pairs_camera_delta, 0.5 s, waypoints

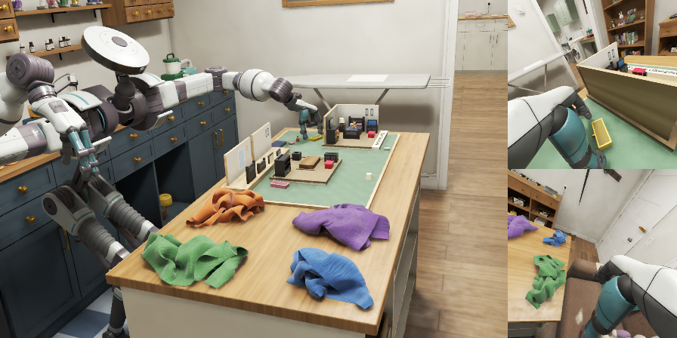R -428 -11 1207, 8 94 34, 68 20 -71, 119, tips 21 -14 152, 30 130 154, 6 130 155. L 265 -165 2242, 23 96 19, -73 30 -61, 51, tips 21 -9 153, 21 -106 155, 9 -54 93. Base. Camera 670, -7 -94 -34

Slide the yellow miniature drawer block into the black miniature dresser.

R: position x=+1 y=+1 z=+0 rotation rx=+0.1 ry=-0.2 rz=-0.1 thumb thumb_x=+0 thumb_y=+0 thumb_z=+0 middle middle_x=+0 middle_y=+0 middle_z=+0 | L: position x=+5 y=+12 z=+1 rotation rx=-0.1 ry=-0.1 rz=+0.3 grip=+1 thumb thumb_x=+0 thumb_y=+0 thumb_z=+0 index index_x=+0 index_y=+0 index_z=+0 middle middle_x=+0 middle_y=+0 middle_z=+0 | base forward=+0 left=-1 turn_left=+0.0
